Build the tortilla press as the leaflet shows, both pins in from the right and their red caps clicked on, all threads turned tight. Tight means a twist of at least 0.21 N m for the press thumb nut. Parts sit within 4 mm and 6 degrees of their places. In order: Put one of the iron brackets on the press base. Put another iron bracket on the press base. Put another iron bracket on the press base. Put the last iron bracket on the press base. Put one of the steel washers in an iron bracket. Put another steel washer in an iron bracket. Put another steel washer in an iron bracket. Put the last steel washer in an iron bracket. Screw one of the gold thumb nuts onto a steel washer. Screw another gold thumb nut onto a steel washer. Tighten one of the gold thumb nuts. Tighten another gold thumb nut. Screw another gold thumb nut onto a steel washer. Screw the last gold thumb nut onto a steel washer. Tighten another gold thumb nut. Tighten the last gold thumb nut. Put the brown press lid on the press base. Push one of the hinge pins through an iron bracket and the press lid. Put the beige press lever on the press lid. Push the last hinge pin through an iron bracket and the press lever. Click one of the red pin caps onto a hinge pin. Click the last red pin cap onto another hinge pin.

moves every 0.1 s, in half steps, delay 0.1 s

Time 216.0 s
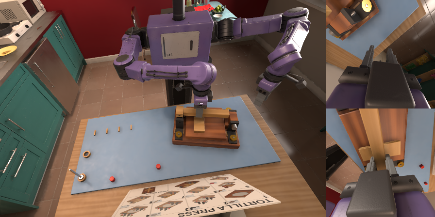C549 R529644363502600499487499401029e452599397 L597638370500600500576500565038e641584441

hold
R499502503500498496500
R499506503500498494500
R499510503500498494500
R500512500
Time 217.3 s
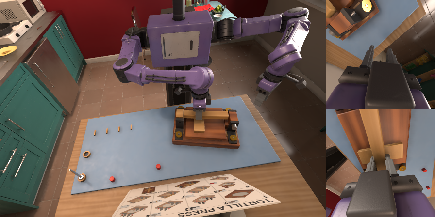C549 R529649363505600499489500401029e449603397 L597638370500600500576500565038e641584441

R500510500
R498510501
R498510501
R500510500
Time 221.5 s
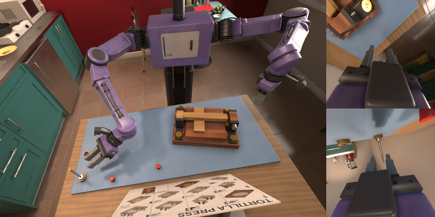C549 R406659311423531444558498419030e418597405 L597638370500600500576500565038e641584441

R482522487
R491508493
hold
R500502500
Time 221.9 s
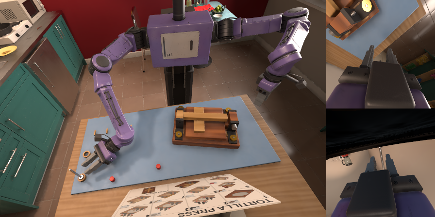C549 R403663309423525442561501420030e419600405 L597638370500600500576500565038e641584441

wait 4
R502500499
hold
hold
R501500502
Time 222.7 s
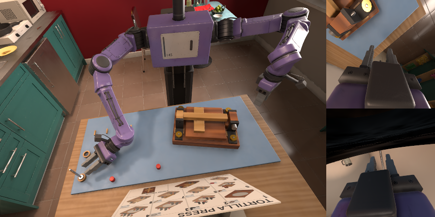C549 R403663309423525441561500421030e420601404 L597638370500600500576500565038e641584441

hold
hold
R485504489499500498500
R470508477
R461512470
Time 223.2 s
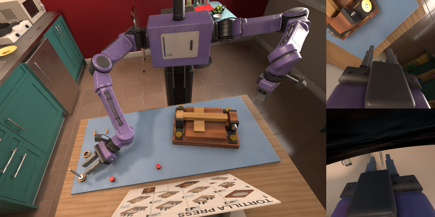C549 R402664308423526441561500421030e420602404 L597638370500600500576500565038e641584441

R461512472
R471510479
R482506487
hold
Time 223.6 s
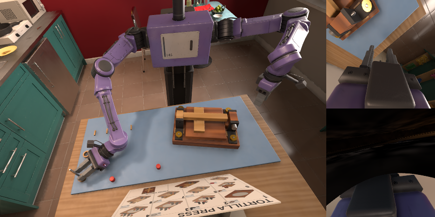C549 R396666303423526442561500420030e421606404 L597638370500600500576500565038e641584441

hold
hold
R500498500500500500470
hold
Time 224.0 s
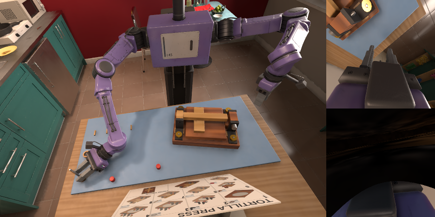C549 R395666303423526441561500421028e421607404 L597638370500600500576500565038e641584441

hold
R500500500
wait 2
R502474499501494504500
R508448499503486514500
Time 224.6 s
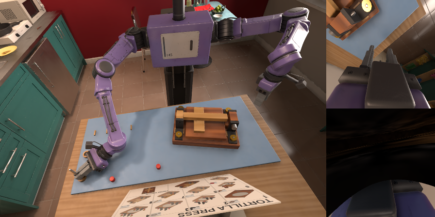C549 R395665302424526441562500421007e420606404 L597638370500600500576500565038e641584441

R530434501504466533500
R562444504506448554500
R592456510508434565500
R613466515508430570500
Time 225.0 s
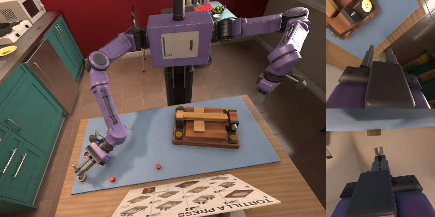C549 R405654303439508421578524442007e416596407 L597638370500600500576500565038e641584441

R627472520508430570500
R638478524508430570500
R645482526509430569500e511458502
R650486528509428569500
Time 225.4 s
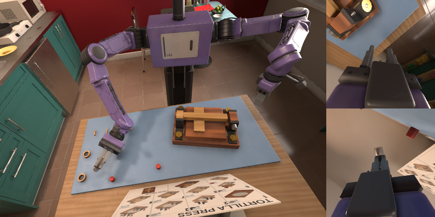C549 R426650307474495403578558476007e416589408 L597638370500600500576500565038e641584441

R653490531508428570500
R655494535508428572500
R654498538508428572500
R651500541510428571500
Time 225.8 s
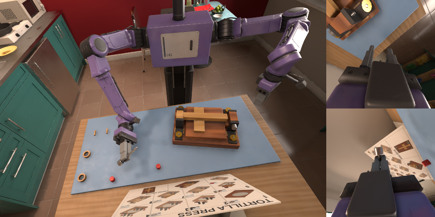C549 R458649314527502404541590514007e422577408 L597638370500600500576500565038e641584441

R648504544509428569500
R644506546509428569500
R636508548509428569500e578442507
R628508549508428572500
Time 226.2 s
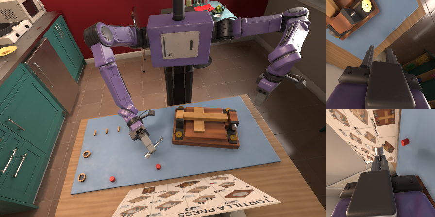C549 R485650322561528426489596527007e433566409 L597638370500600500576500565038e641584441

R614510551508428572500
R598510548507432568500
R566510539508442559500
R538508532506456545500
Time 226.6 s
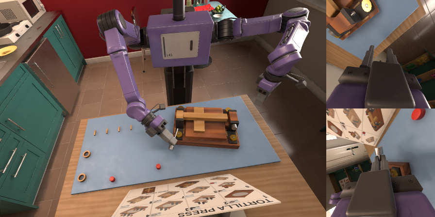C549 R503652331568560457440579515007e451558411 L597638370500600500576500565038e641585441

R516504526504474526500
R507502523
hold
R500498506
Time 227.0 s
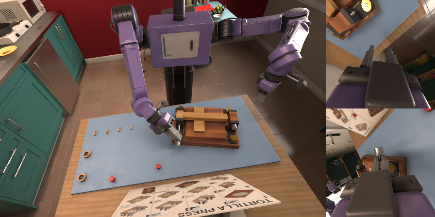C549 R505653335564568465430571509007e459556413 L597638370500600500576500565038e641585441

R501498502500500500500
hold
hold
R501500502
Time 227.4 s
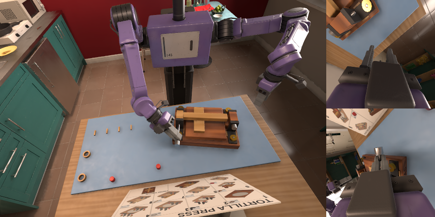C549 R505652336564568466430571509007e459556413 L597638370500600500576500565038e641585441

R500500506
R502500510
R502498512500498500500
R503498514
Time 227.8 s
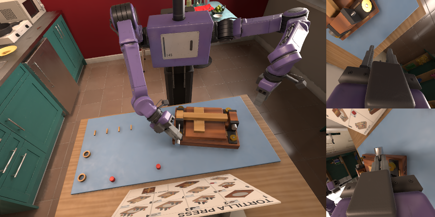C549 R506653337565568466430571509007e459555414 L597638370500600500576500565038e641585441

R501498515
R501498513
R500500511
R502500510
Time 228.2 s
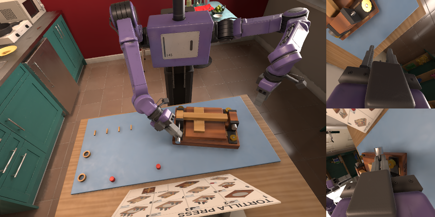C549 R506652339565568466430571508007e458554415 L597638370500600500576500565038e641585441

R502500510
R502498510
R502500512
R502500510
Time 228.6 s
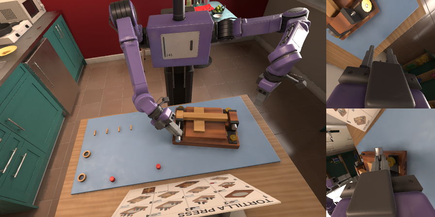C549 R506653341565568466430571508007e458553416 L597638370500600500576500565038e641585441

hold
hold
hold
R501498513
R502498527
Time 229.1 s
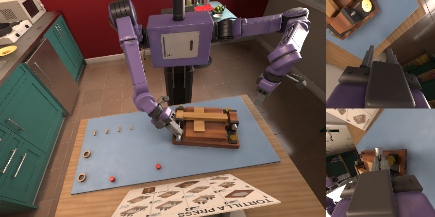C549 R507653342565568466430571508007e458553416 L597638370500600500576500565038e641585441

R503498535
R505500535
R504500526
R502500516
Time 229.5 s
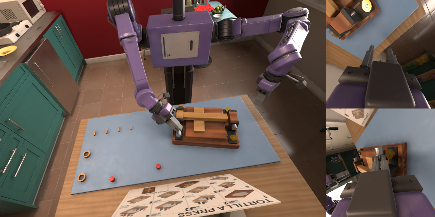C549 R507653349565568466430571508007e456550418 L597638370500600500576500565038e641585441

hold
R499498503
hold
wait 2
R500500500500500500525
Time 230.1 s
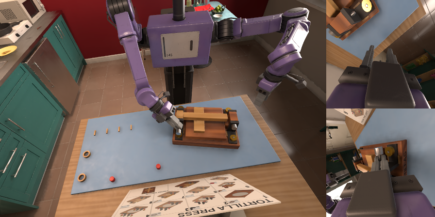C549 R507652349565568466430571508007e456550419 L597638370500600500576500565038e641585441

hold
hold
hold
R500500500502498499500
R501502491512488498500
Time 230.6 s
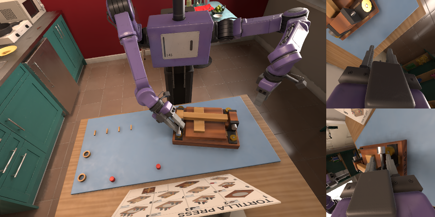C549 R507652349565568466430571508032e456550419 L597638370500600500576500565038e641585441

R501504480524476495500
R499506468536464495500
R495508465544456496500
R492508469542458497500
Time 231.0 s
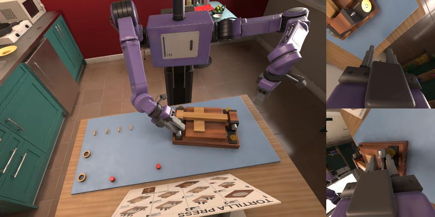C549 R508653345571570489431571508032e461560411 L597638370500600500576500565038e641585441

R491506478535466497500
R496500489521480498500
R499498496508490499468
hold
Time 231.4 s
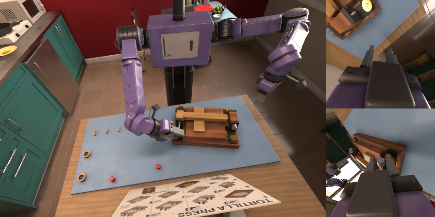C549 R506654341571569517430570509032e461573403 L597638370500600500576500565038e641585441

hold
hold
hold
hold
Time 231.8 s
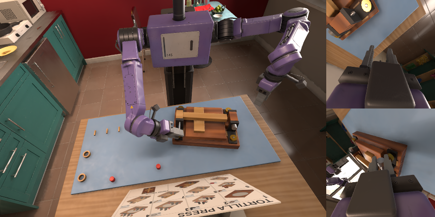C549 R507654341571568518430571509021e461573403 L597638370500600500576500565038e641585441

hold
R498500501498500501500
R500498504496502501500
R500496506
R502496510496502500500
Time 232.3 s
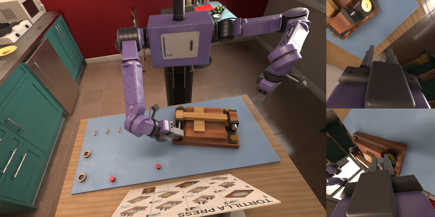C549 R506653342571569516430571509021e461571404 L597638370500600500576500565038e641585441

R501496513
R501498515
R501498515
R502498512
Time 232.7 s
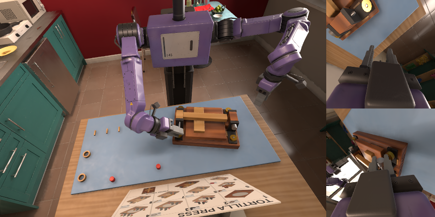C549 R507653344571569515430571509021e461568406 L597638370500600500576500565038e641585441

R502500512
R502500512
R501500515
R501500515
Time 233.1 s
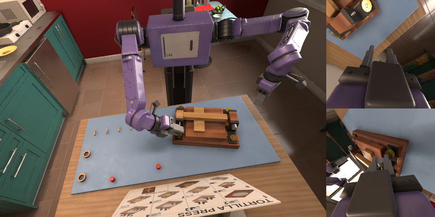C549 R507653346571569515430571508021e462567406 L597638370500600500576500565038e641585441

R501500515
R502500516
R502502516
R503502518
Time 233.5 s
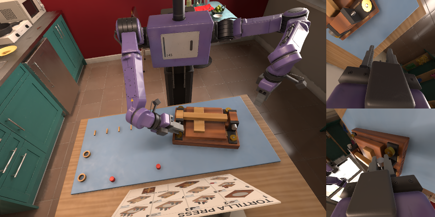C549 R507653348571569514430571508021e462564408 L597638370500600500576500565038e641585441

R499500498500500500500
hold
hold
hold
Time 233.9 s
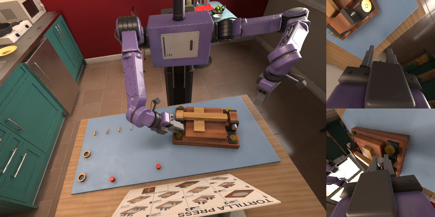C549 R507653348572568514430571508021e462565408 L597638370500600500576500565038e641585441

hold
hold
R500502500501500502500
R500504504
R501504508
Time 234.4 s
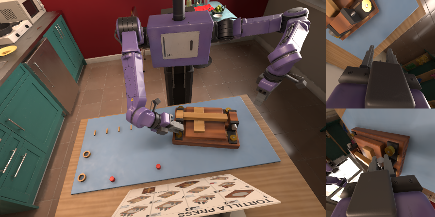C549 R507653348571569514430571508021e462565408 L597638370500600500576500565038e641585441

R501504513
R501504515
R501504515
R501504515
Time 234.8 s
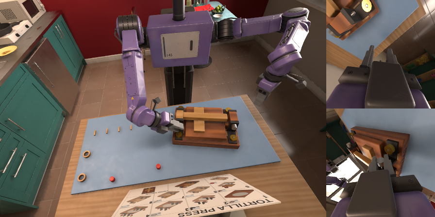C549 R507653350571569514430571508021e462563409 L597638370500600500576500565038e641585441

R501504515
R501504515
R501504515
R502504512
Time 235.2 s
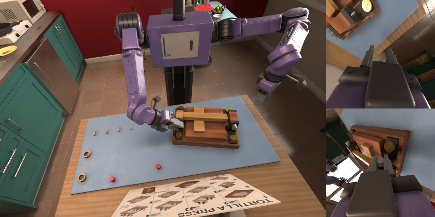C549 R508653352571569514430571508021e463562410 L597638370500600500576500565038e641585441

R502504510
hold
hold
R500502500
hold
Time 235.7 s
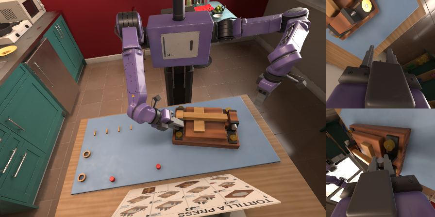C549 R508653353571569514430571508021e463561410 L597638370500600500576500565038e641585441

hold
hold
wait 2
R500504500502500499511
hold
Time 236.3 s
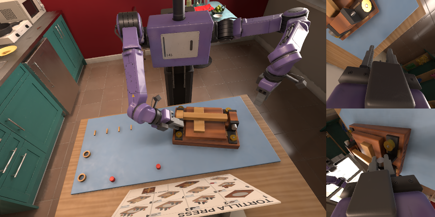C549 R508653353571569514430571508022e463562410 L597638370500600500576500565038e641585441

hold
hold
hold
hold
R476480499500500504500 L482486492493510498497
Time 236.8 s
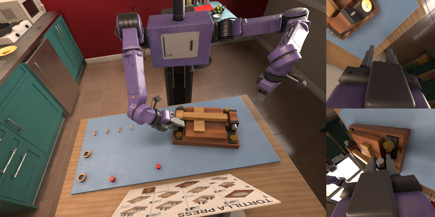C549 R508653353571569514430571509032e463562410 L597638370500600500576500565038e641585441

R448462499497500510500 L461476481484520498497
R409458514495500519500 L420484464477530496500
R381468537494500528500e489440549 L385504452473534496500
R366476553494500534500e492438557 L365522445471536496500
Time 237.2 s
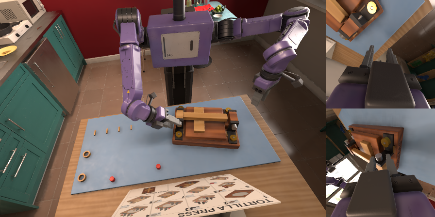C549 R499648353567573513426567508032e462557413 L590635367501600492583504556038e639582439

R362482559494498534500e494442558 L359530440471534498500
R363486561494498534500e498450556 L362532442473532497500
R367486562494498534500e501458553 L362534442473532497500
R385488553494500530500e506468545 L360534442473532497500
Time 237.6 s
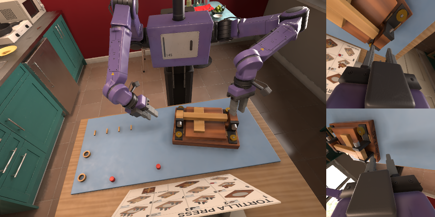C549 R474644363550586509413550505032e460546424 L565640356501597475593508536035e628578424

R409490541497500525500e518480531 L360534442474532499500
R445494523499500515500e519492516 L360534442474532499500e411518429
R476498509 L362536442474530499500e405524436
L362538442474530499500e401532442
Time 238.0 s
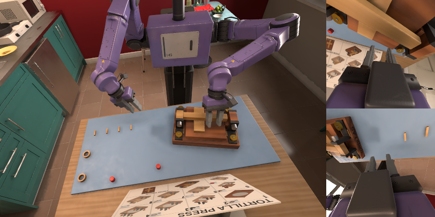C549 R456642372536593506407536504032e463541431 L536647344495591459599510512035e607580407

L362538442473532497500e397536449
L362536442473532497500e396546457
L362536442473532497500e390548465
L362538442471534498500e389554474
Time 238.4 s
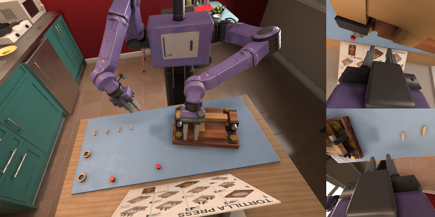C549 R456642372535593507406535504032e463541431 L510654333488584446599508490035e587588398

L368540441471536496500e394556485
L390536448471536496500e412552493
L417532457473532497500e437550498
L452524469483520500500e460534501
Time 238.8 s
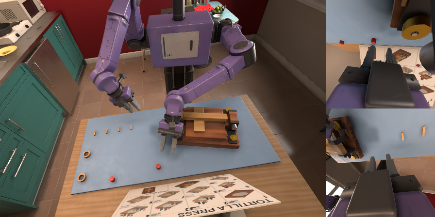C549 R456642372535593507406535504032e463541431 L487661323477574437595502467035e569597396

L479518478e477526500
L495510487496502501500e492514501
Le498504501
hold
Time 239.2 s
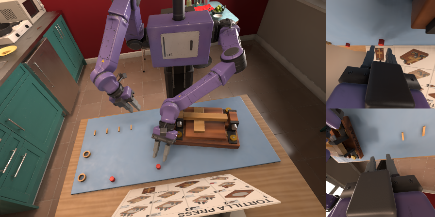C549 R456642372535593507406535504032e463541430 L483665319473571435592500462035e566601396

hold
hold
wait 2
L501502497
hold
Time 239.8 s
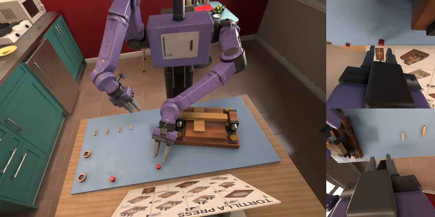C549 R456642372535593507406535504032e463541431 L483665319473570434592500461035e566600396

hold
hold
L496510489
L491520478502500499500
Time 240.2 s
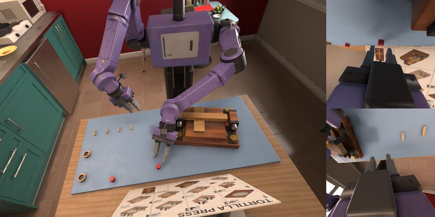C549 R456642372535593507406535504032e463541431 L482665318473570434592500461035e565601396

L489530470
L489532470
L491524478
L495514487
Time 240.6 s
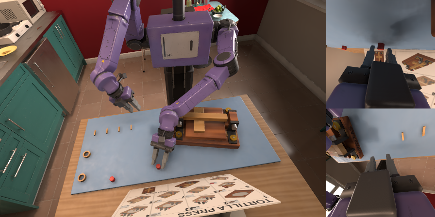C549 R456642372535593507406535504032e463541431 L480671313473571435592500461035e558607398

hold
hold
hold
L500500500500500500465
hold
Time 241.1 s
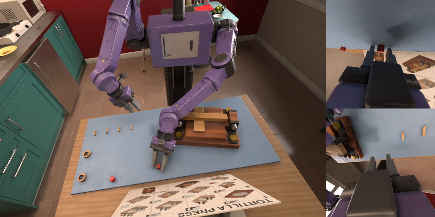C549 R456642372535593507406535504032e463541431 L480671312473571435592500461035e557607398

hold
hold
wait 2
L501468502497490510500
L501432504496478523500e529462491
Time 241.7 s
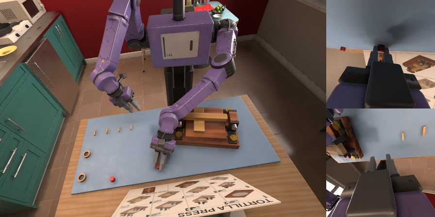C549 R456642372535593507406535504032e463541431 L480671312473571435592500462019e558606398

L506398517494460541500e551448489
L513384534494446556500e565444492
L523384555491438566500e571446494
L530392572490434568500e566460498
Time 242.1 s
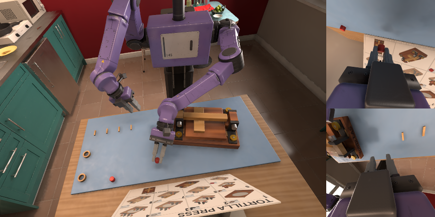C549 R456642372535593507406535504032e463541430 L482653316474561425596526487019e569596396

L535412592490432568500e554476501
L540426605492432567500e539494500
L546442615492432567500e528506500
L551456622490430568500e510520498
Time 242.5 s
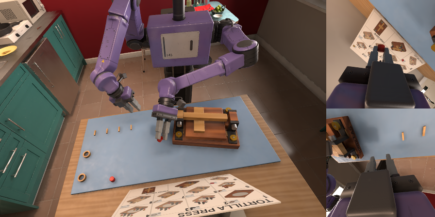C549 R456642372535593507406535504032e463541431 L489637334485546413573565522019e578594396

L552472626490430568500e497532497
R504500499500498500468 L553488627492430567500e481548496
R524506489502498495500 L548500619491436561500e473544496
R546510476506496489500e499508487 L541508606492442557500e458484501
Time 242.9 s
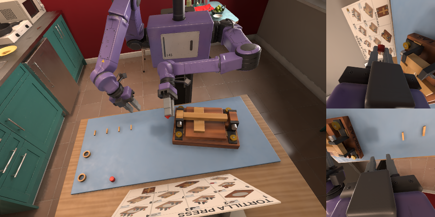C549 R456642372535593507406535503014e463541430 L499632357506539408523589539019e577600396

R570516460513494482500 L534522600493446554500e433392515
R594520443517492476500 L539536601494440558500e403322544
R615526432520492473500 L544554599494432562500e389330564
R627528428519492471500 L545570583493428567500e398392563
